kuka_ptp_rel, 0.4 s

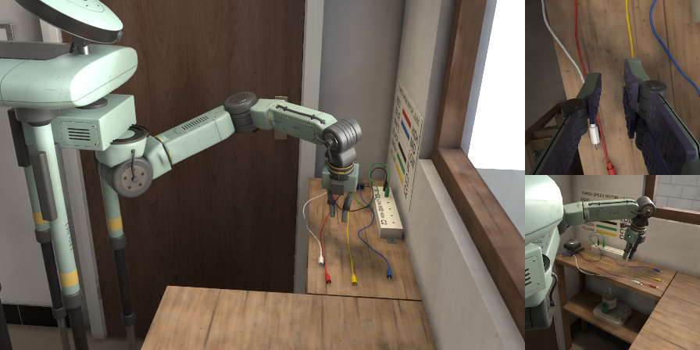R joints -46 106 86 89 -93 -104 53, 776 66 110, 3 29 -96, 100 -9 0, 20. Torso joints 588. Base. Camera 777 -1150 769, -15 89 -42, 99 17 1

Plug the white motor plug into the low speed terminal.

PTP_REL {A1 -3.07, A2 -4.61, A3 -2.78, A4 5.14, A5 -7.23, A6 6.93, A7 -10.02}
